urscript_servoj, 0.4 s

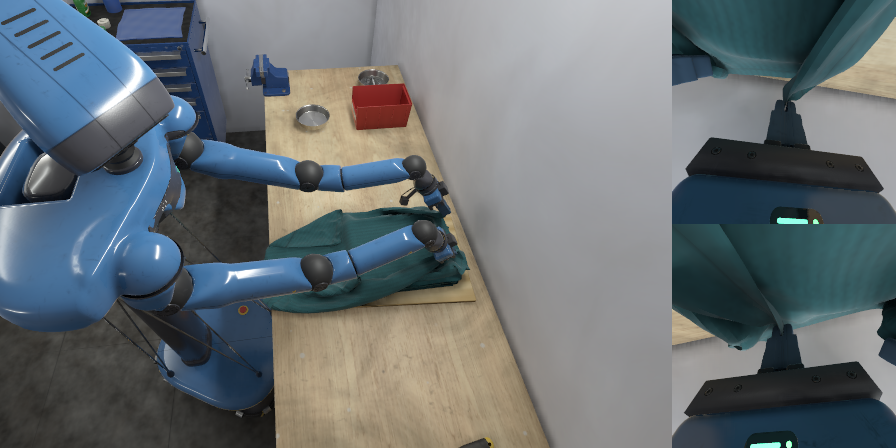R joints -12 62 40 0 -63 9, 860 -53 961, 62 12 -78, -8 99 9, 3. L joints -8 68 37 7 -66 -2, 873 83 1006, 60 -19 -78, 19 98 -10, 2. Torso joints 577. Base. Camera 373 -624 1991, 11 57 -81, 99 -14 3
servoj([-0.2069, 1.0869, 0.6935, -0.0062, -1.0985, 0.1599]) # right
rq_move(248) # right
servoj([-0.1342, 1.1805, 0.6398, 0.1234, -1.1542, -0.0287]) # left
rq_move(248) # left
set_torso([0.577])
set_base([0.000, 0.000, 0.0000])

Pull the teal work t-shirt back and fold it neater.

servoj([-0.2202, 1.1382, 0.5927, -0.0103, -1.0559, 0.1761]) # right
rq_move(194) # right
servoj([-0.1334, 1.1817, 0.6371, 0.1246, -1.1528, -0.0299]) # left
rq_move(241) # left
